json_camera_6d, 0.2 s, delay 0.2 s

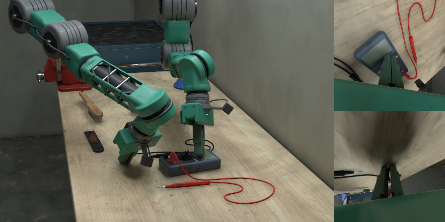R -118 137 1496, -38 59 71, -79 19 -58, 8. L 86 124 1447, 3 99 -13, -43 -11 -89, 0. Camera 609, 0 -95 -32
{"right": {"position": [-0.118, 0.137, 1.496], "rotation": [0.478, 0.784, -0.395, -0.791, 0.190, -0.581], "gripper": 0.008}, "left": {"position": [0.086, 0.124, 1.447], "rotation": [0.900, -0.085, -0.427, -0.434, -0.109, -0.894], "gripper": 0.000}}

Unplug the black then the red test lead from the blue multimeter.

{"right": {"position": [-0.119, 0.136, 1.498], "rotation": [0.477, 0.787, -0.392, -0.791, 0.191, -0.581], "gripper": 0.020}, "left": {"position": [0.085, 0.141, 1.463], "rotation": [0.901, -0.073, -0.428, -0.433, -0.081, -0.898], "gripper": 0.000}}
